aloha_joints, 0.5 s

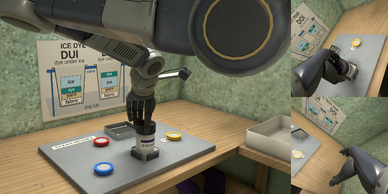R joints 67 79 -51 102 69 -96 22, 485 -340 314, 0 0 -100, 100 0 0, 96, tips 15 -12 123, 21 106 124, 4 106 125, -13 107 122, -28 104 102. L joints 26 95 -112 101 57 -43 61, 483 8 109, -1 0 -100, -83 56 1, 52, tips 14 -14 124, 21 -82 125, 4 -81 125, -12 -75 122, -28 -76 109. Torso joints 617. Base. Camera -96 501 398, 74 -62 -26, -64 -77 2
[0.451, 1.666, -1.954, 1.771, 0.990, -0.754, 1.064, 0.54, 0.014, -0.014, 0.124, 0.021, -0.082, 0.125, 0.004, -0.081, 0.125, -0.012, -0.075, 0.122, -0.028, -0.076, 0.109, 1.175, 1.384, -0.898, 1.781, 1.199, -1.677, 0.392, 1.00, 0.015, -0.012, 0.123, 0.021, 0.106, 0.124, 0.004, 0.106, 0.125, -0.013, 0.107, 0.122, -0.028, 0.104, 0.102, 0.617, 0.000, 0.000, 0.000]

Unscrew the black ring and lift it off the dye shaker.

[0.125, 1.556, -1.837, 1.631, 0.937, -1.568, 2.013, 0.38, 0.017, -0.034, 0.121, 0.021, -0.069, 0.124, 0.004, -0.074, 0.124, -0.012, -0.074, 0.122, -0.027, -0.076, 0.109, 1.173, 1.389, -0.894, 1.778, 1.202, -1.679, 0.393, 1.00, 0.015, -0.012, 0.123, 0.021, 0.106, 0.124, 0.004, 0.106, 0.125, -0.013, 0.107, 0.122, -0.028, 0.104, 0.102, 0.615, 0.000, 0.000, 0.000]
